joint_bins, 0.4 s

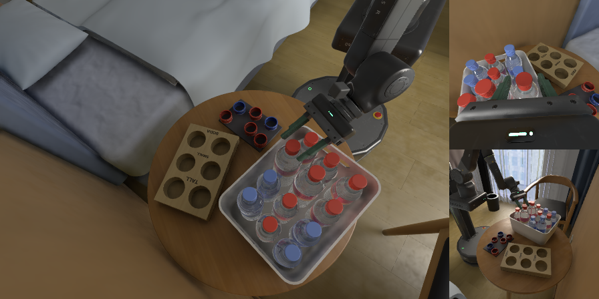R joints 1 48 109 -139 39 -17, 644 -52 931, 73 -43 -54, -50 -86 0, 57. Torso joints 483. Camera 899 -9 1450, -28 -32 -90, -54 83 -12

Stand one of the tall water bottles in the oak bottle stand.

129 128 128 127 128 128 63 128
